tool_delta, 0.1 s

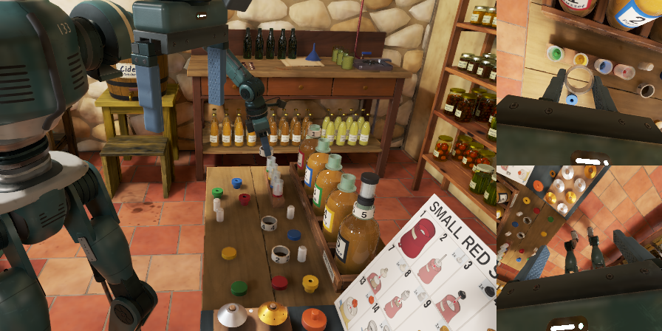R -70 147 447, 0 100 0, -51 0 -86, 110. L 74 512 1139, 26 96 4, 11 1 -99, 45. Base. Camera 655, 1 45 89, 100 -3 0

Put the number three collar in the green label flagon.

R500500500 L532532479498500506498 B500500500
